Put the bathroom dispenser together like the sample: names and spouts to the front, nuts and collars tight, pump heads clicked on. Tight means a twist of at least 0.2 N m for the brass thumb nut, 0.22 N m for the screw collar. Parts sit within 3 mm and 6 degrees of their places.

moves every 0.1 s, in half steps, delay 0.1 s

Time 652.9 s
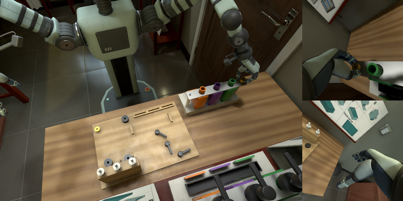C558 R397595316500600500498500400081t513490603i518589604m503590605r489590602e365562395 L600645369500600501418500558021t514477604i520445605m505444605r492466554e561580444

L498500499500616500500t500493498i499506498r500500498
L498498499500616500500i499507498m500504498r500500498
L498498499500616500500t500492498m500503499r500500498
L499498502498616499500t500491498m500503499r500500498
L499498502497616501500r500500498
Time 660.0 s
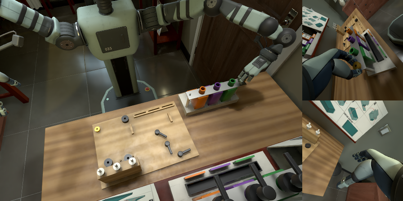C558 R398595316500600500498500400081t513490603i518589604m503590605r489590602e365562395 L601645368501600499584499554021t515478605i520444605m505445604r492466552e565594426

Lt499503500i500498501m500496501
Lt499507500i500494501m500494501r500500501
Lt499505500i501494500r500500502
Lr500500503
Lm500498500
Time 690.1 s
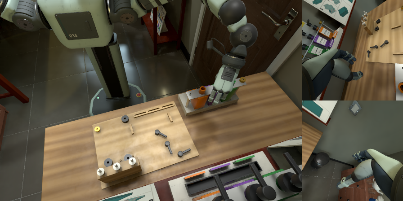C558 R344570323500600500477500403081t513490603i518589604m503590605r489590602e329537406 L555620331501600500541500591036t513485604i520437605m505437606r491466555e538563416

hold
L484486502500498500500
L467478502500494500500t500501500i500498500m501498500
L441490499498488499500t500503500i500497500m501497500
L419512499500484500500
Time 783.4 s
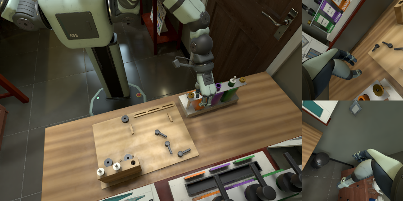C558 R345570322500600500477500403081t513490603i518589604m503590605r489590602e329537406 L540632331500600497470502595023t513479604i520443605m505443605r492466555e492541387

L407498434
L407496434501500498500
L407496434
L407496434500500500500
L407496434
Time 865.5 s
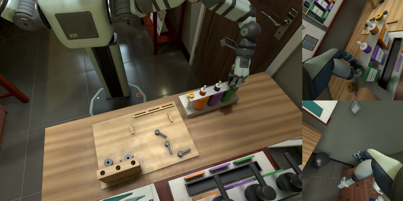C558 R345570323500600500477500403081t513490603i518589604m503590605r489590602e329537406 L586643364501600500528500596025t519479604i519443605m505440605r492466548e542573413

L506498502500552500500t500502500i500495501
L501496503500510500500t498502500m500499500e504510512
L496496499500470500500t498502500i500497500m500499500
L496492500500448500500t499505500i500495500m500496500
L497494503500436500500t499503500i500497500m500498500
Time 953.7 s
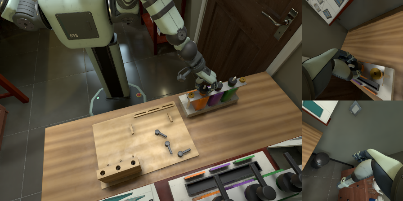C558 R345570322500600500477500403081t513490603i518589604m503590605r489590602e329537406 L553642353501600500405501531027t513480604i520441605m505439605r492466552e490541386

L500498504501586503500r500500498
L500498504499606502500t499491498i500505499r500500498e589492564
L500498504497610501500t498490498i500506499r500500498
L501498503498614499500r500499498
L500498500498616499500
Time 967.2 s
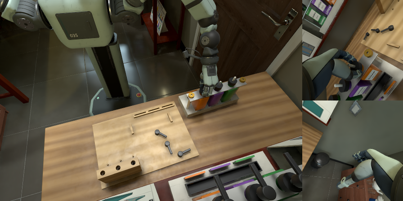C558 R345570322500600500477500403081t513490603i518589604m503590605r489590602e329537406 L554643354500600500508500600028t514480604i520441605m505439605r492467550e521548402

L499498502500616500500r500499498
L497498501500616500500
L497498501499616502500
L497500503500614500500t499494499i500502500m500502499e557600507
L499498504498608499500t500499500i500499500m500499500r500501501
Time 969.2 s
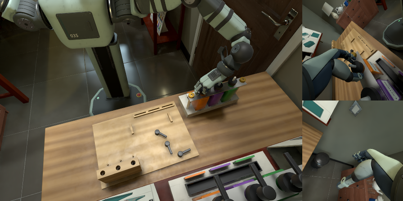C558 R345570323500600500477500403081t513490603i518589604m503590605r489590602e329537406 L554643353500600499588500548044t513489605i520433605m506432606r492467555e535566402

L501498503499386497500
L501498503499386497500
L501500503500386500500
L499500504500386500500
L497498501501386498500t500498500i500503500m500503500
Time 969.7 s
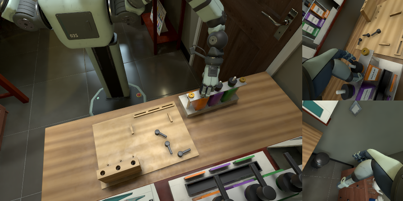C558 R345570323500600500477500403081t513490603i518589604m503590605r489590602e329537406 L554643354500600500493500600044t513489605i520433605m506432606r492467555e514544399

L496498500501388498500t500494500i500506500m500507500
L496500499499390497500t500491500i500509500m500509500
L498500499498390499500t500490500i500505500m500506500
L498500499498404499500t500496500i500505500m500501500
L499500502500476500500t500500499i500501500m500503499e473510477
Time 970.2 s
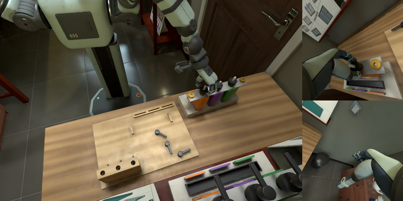C558 R345570322500600500477500403081t513490603i518589604m503590605r489590602e329537406 L554643354500600499413500549029t512481605i520440606m506438606r492467555e490542385

L500500504502558501500t501496499i499503499m499506498r500499499
L502500505501600503500t501491498i499504499m499508498r500500498
L503500503499612502500t501489498i499506499r500500497
L501500503498616499500t498489498m500506498
L500498500498618499500t494490498r500500498
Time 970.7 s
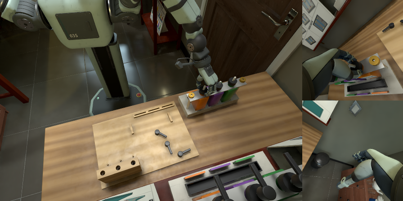C558 R345569323500600500477500403081t513490603i518589604m503590605r489590602e329537406 L554643354500600501453499588027t518480604i520441605m504441605r492466553e509542396

L498498499497618501500t491491497r500500498
L500498500497618501500t490491498r500500498
L504500501498618499500t489492497i500502499m501506498r500500498
L506498502498620499500t489494498r500500498
L509498499498616499500r500500498
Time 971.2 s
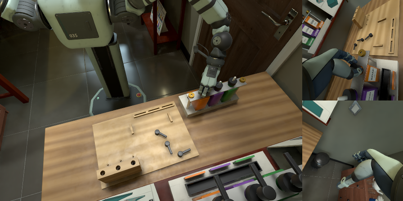C558 R344570323500600500477500403081t513490603i518589604m503590605r489590602e329537406 L552643354500600500552500585017t520474603i519446604m505442605r492466550e528556401

L509500499498612499500t495495499i500502500m500506499r500499498
L511500500499606497500t495500500i500501500m500503499r500499500e556598511
L509498504499604497500t496509502i500494501m500495501r500500503e538584506
L507494503498570499500t494519503i500487501m500488501r500501505e519550501
L502496501497494501500t493521503i500486501m500488501r500501505e502496507
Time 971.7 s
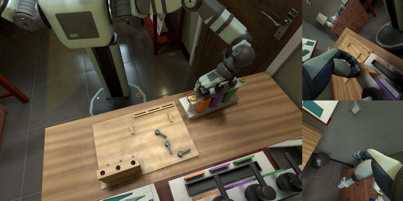C558 R345570323500600500478500403081t513490603i518589604m503590605r489590602e329537405 L553643354501600500599499515010t519468601i520446604m506444604r492466549e538574402

L499498497498428499500t492522502r500500504e484444507
L497498501500398500500t496511500
L499494504500394500500t499501500i500501500m500501500
L499496504498392499500i500501500m500501500
L499498502498392499500
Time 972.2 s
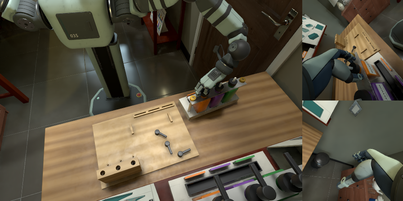C558 R345570323500600500477500403081t513490603i518589604m503590605r489590602e329537406 L554643353500600500579500561045t512491604i520433605m506433605r492466555e533562402

L499500502500394500500e446432507
L501500503500410500500
L500498504501450498500
L503498503m499503500
Lm499505499
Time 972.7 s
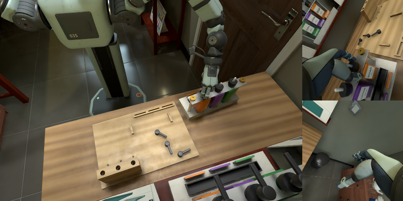C558 R345570322500600500477500403081t513490603i518589604m503590605r489590602e329537406 L553643354501600500510500600043t512488604i520434605m506430606r492466555e520546403

Lm499506499
Lm499506499
Lm499507499
Lt501501500i500499500m499505499
Lm499505499
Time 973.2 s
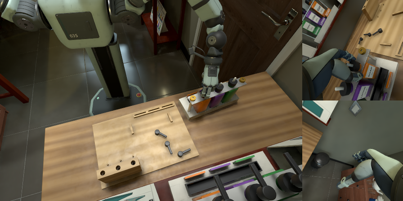C558 R345570322500600500477500403081t513490603i518589604m503590605r489590602e329537406 L554643354501600500510500600043t512488604i520433605m505431606r492466555e520546403

L503500499t500498500i500501500m500503499
L504500489t500493500i500504500m500504499r500500499
L503500482t500489499i500506499m500506499r500500497
L501500487t500501500i501500500m500501500r500500501
Li500498500
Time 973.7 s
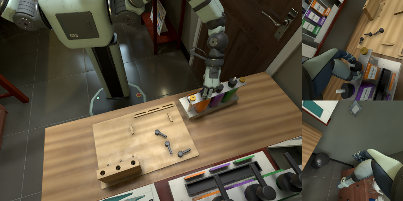C558 R345570323500600500477500403081t513490603i518589604m503590605r489590602e329537406 L555643351501600500510500599032t513481604i520437605m505436605r492466553e521547403

Lt500507501
Lt500503500
L499498502i500499500
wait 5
L499498502
hold
hold
L499498502t500499500i500501500
L499496502500502500500t500495500i500504500m500504500
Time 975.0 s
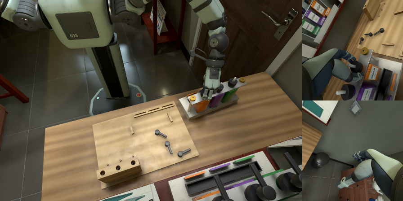C558 R345570322500600500477500403081t513490603i518589604m503590605r489590602e329537406 L555643351501600500511500599041t512487604i520434605m505434605r492466556e521548402

Lt500492500i500508500m500507500
L499498502498502499500i500505500m500510500
L499498502498504499500t500496500i500505500m500504500
L499498502500508500500i500501500m500501500
L499498502500526500500t501487497i499506499m500504498r500500498
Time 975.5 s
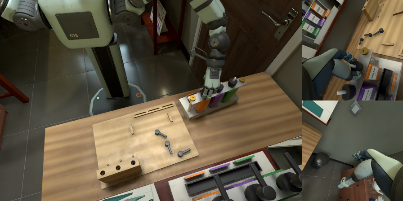C558 R345570323500600500477500403081t513490603i518589604m503590605r489590602e329537406 L555643351501600500514500599030t513483605i520441605m505440605r492466556e522548403

L499500504500546500500t502477493i499510497m500509496
L499500502500556500500t502475492i499512497m500511496r500500497
L499498502500558500500t500475492i499514496m500512496
L497498501500558500500t496476492m500511497r500500498
L495498502500554500500m500509497r500500498
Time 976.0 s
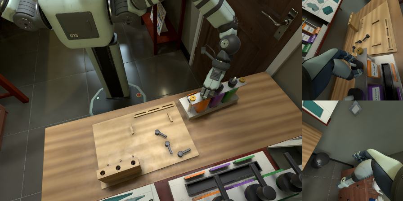C558 R345570322500600500477500403081t513490603i518589604m503590605r489590602e329537406 L555643350501600499557500582026t519480604i519440605m505443604r492466553e529557403

L496498505500536500500t492476492r500500498
hold
Lt489476491r500500498
hold
Lt496482495i500512497m501505498
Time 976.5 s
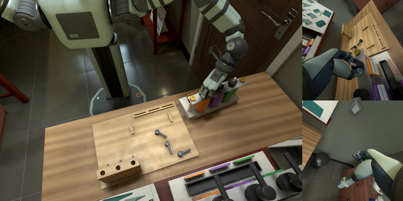C558 R345570322500600500477500403081t513490603i518589604m503590605r489590602e329537406 L555643350501600499569500573025t520480604i519440605m504444604r492466550e531560402

L494498504500494500500t497494499i500504499m500502499r500500501
L494498504500486500500t500501500i499500500m500499500
L496498505502480501500i500499500
L496498505502474501500t499501500m500499500
L497498503500456500500i501499500
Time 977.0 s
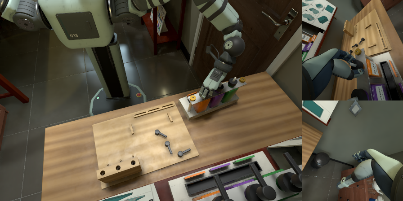C558 R345570323500600500477500403081t513490603i518589604m503590605r489590602e329537406 L555643351501600500559500581030t521482604i519438605m504442605r492466551e529557403

L497498503500442500500t493496500i501502500m501501500r500500505
L499498504500458500500t494486497i500506499m501505499r500500503
Lt496485497i500507499m501506499r500499499
Lt500487497i500505499m500507498r500500498
L499500502500502500500t502486496i499506498m500509497r500500498
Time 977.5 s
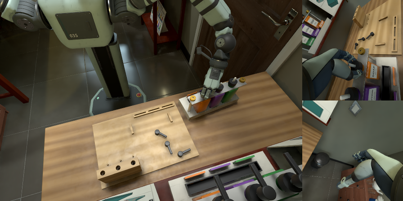C558 R345570323500600500477500403081t513490603i518589604m503590605r489590602e329537406 L555643351501600500535500594028t515480604i520440605m505440605r492466552e525552403

L499498502500504500500t503483495i499507498m499510496r500500498
L497498501500508500500
L497498501500520500500t502482495i499507499r500500498
L497498501500532500500i499508499r500500498
L499498502500538500500t501482495
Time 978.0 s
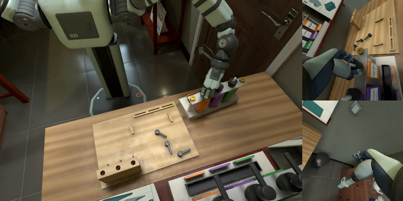C558 R345570323500600500477500403081t513490603i518589604m503590605r489590602e329537406 L555643351501600500544500590026t519480604i519440605m504442604r492466549e526553403

L499498502498538499500t500481495r500499498
L499498504498526499500t498480494i500510497m501509497
Lt496478493i500512497m501510497
Lr499499499
Lt494478493
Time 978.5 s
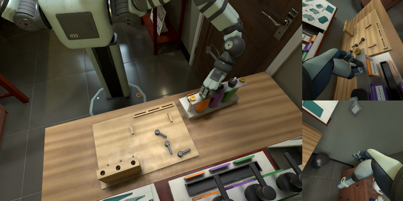C558 R345570322500600500477500403081t513490603i518589604m503590605r489590602e329537406 L555643351501600499563500578025t524479604i519439605m504443604r491464547e530558403

Lt496483495i499509498m500507497r500499500
L497498503502494501500t498494499i500503499m500503499r501500500
L497498503502488501500t500501500i500499500m500499500r501501501
L497498503500486500500
L497498503500486500500t500501500i500499500m500499500
L497498503500488500500i500499500m500499500
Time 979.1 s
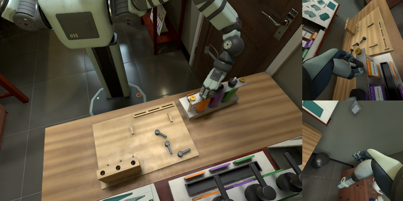C558 R345570323500600500477500403081t513490603i518589604m503590605r489590602e329537406 L555643351500600499556500583028t524481604i519438605m504441605r492465547e529556403

L497498503500490500500t500503500i500497500m500497500
Lt497507500i500494500m501492500r500501502
Lt493507500m501491500r500501505
Lt492505500i501497500m501494500
Lt493503500i501500500r499500505
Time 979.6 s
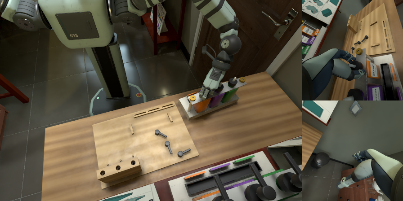C558 R345570323500600500477500403081t513490603i518589604m503590605r489590602e329537406 L555643351500600500551500586042t519487604i519432605m505433605r492466551e528555403

L500494500
L501480498t497501500r500500503
L502466490498496499500t498497500i500502500m500501500
L509466465500490500500t499498500i500501500m500500501r500500501
L517478438500484500500t500492500i500503500m500503500r500500499
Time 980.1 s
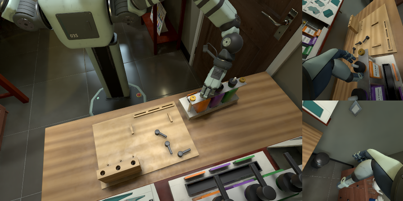C558 R345570323500600500477500403081t513490603i518589604m503590605r489590602e329537406 L556639349501600499550501587042t513488604i520433605m505432605r492466555e528554403

L525504418500478500500t500499500i500501500m500501500r499500500
L524526409500474500500t500498500i500501500m500501500r500500501
L510542407500472500500t499502500m500502500r500500501
L488548410499470497500
L460548420499468497500
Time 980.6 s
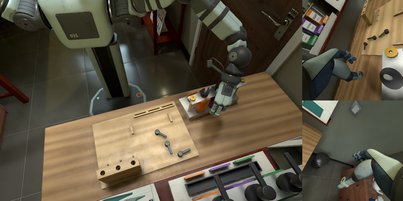C558 R345570322500600500477500403081t513490603i518589604m503590605r489590602e329537406 L561642329500600500533500594038t513485604i520435605m505434605r492466556e529563395

L437548429498468499500t500501500
L426548437498468499500
L422550442499470497500
L421548444499470497500
L423548445500470500500
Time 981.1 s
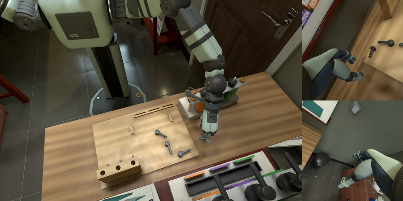C558 R345570323500600500477500403081t513490603i518589604m503590605r489590602e329537406 L544657308501600500503500600038t513486604i520435605m505436605r492466556e515566378

L429544449500474500500
L441540458498478499500
L458532471498484499500
L472526483500488500500
L486516492
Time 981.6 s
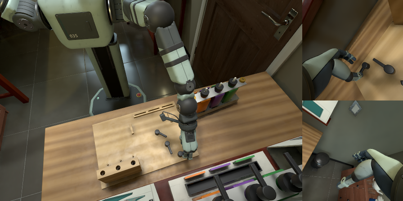C558 R345570322500600500477500403081t513490603i518589604m503590605r489590602e329537406 L529667297500600500482500598038t513486604i520435605m505436605r492466556e505572369

L494508498
L500502500
hold
hold
hold
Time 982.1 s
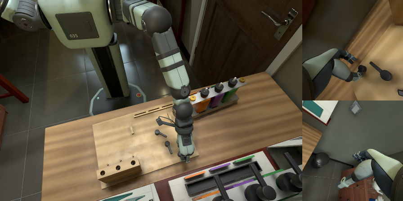C558 R345570322500600500477500403081t513490603i518589604m503590605r489590602e329537406 L528669296500600500481500598038t513486604i520435605m505436605r492466556e505573369

hold
hold
hold
L501498503
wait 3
L499512504t500497500i500503500m500503500
L500524504i500501500m500501500r500500499
L500532504t501492499i500504500m500503499r500500498
L499528502t500498500i500502500m500502500r500500499
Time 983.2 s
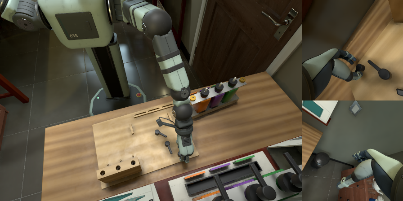C558 R345570322500600500477500403081t513490603i518589604m503590605r489590602e329537406 L528673296500600500481500598033t513483604i520437605m505437605r492466555e505576368

L499520502498498499500t500497500i500505500m500505500r500500501
L499510502t499495500i500507500m500508500r500500501
L499504504t500491500i500510500m500507500
L499500502t500497500i500505500
Lt500497500i500504500m500504500
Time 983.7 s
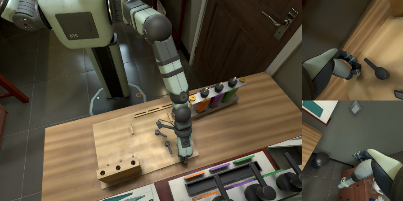C558 R345570323500600500477500403081t513490603i518589604m503590605r489590602e329537406 L528677296501600499480501598018t513476604i520446606m505446605r492466555e505579367

Lt500497499i499502499m500501499
Lt501491498i499504499m500503499r500500498
Lt501489496i499505498m500503498
Lt501490497r500500497
Lt501489497i499507498m500505498
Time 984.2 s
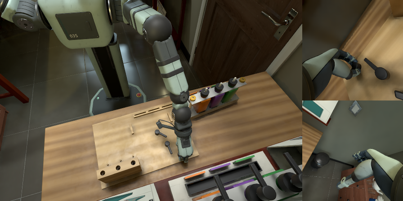C558 R345570322500600500477500403081t513490603i518589604m503590605r489590602e329537406 L528677296501600499480501598016t513475604i520446605m505447604r492466553e505579367

Lr500500498
Lr500500498
L499496502m500505499r500500498
L500480504t501492498i499505499m500504499r500500498
L506462507500496500500r500500498
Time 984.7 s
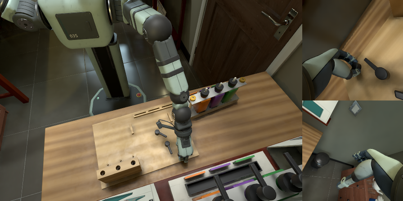C558 R345570322500600500477500403081t513490603i518589604m503590605r489590602e329537406 L528676297501600499480501598015t512475604i520447605m505447605r492466550e505578367

L519442518500488500500r500499498
L533434530500478500500r500499498
L553434546500466500500
L568442558500458500500
L576450564500452500500r500499499
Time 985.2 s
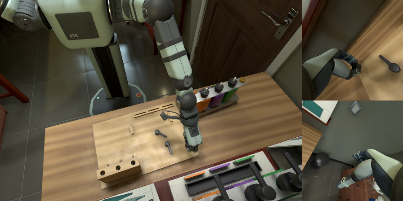C558 R345570323500600500477500403081t513490603i518589604m503590605r489590602e329537406 L536662304501600499462501592016t512475604i520446605m505447605r492465548e506566372

L576454564500452500500
L578456564502452501500
L578456564502452501500
L576456565501450498500
L576454565501450498500
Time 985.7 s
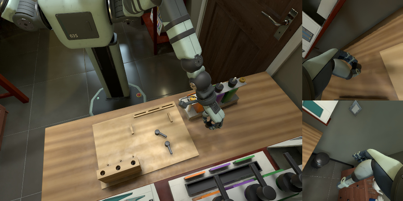C558 R345570322500600500477500403081t513490603i518589604m503590605r489590602e329537406 L557650320500600500426500568016t512475604i520446605m505447605r492464547e510556382

L573454567500452500500
L572454570500452500500
L564454578500450500500
L556454584501450498500
L547456589501452498500
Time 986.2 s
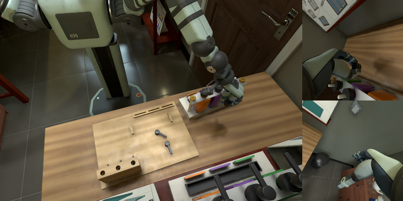C558 R345570322500600500477500403081t513490603i518589604m503590605r489590602e329537406 L577638341500600499403500525016t512475604i520446605m505447605r492464547e513549390

L540456590500454500500
L535462586500458500500
L530468574500462500500
L523478558502470501500
L517488541502480501500
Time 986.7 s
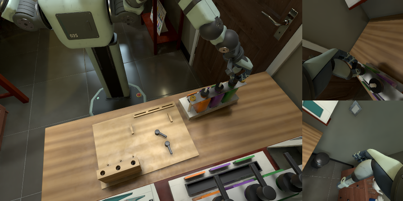C558 R345570323500600500477500403081t513490603i518589604m503590605r489590602e329537406 L586629361500600499401500489016t512475604i520446605m505447605r492464547e513544397

L508496523501488498500
L502500511
hold
L499500504
hold
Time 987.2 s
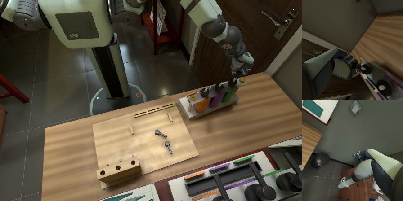C558 R345570322500600500477500403081t513490603i518589604m503590605r489590602e329537406 L587629364501600500401501483016t512475604i520446605m505447605r492464547e514544397

hold
hold
hold
L497498501
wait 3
L499502502499496502500
L501506503499494502500
L501508503499494502500
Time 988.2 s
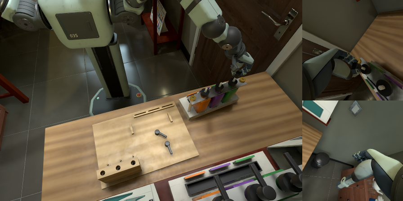C558 R345570323500600500477500403081t513490603i518589604m503590605r489590602e329537406 L587630364500600499402500481016t512475604i520446605m505447605r492464547e514545397

L499504502500496500500
L499500502
hold
hold
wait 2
L499504504
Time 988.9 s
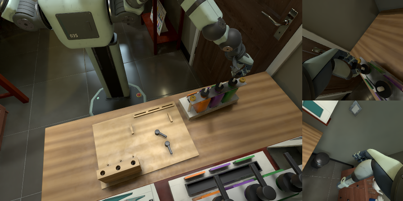C558 R345570323500600500477500403081t513490603i518589604m503590605r489590602e329537406 L587631364500600500402500480016t512475604i520446605m505447605r492464547e515546396

L500508504
L499510504
L499508502
L499506502
L499506502
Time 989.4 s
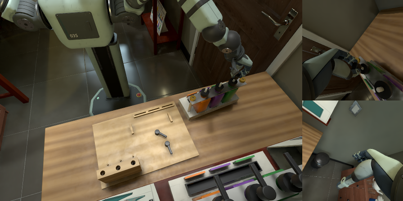C558 R345570322500600500477500403081t513490603i518589604m503590605r489590602e329537406 L587633364500600500402500480016t512475604i520446605m505447605r492464547e515547396

hold
hold
Lt502490497i499506498
Lt502489497i499507498m499505499
Lt502485495i499509497m499507498
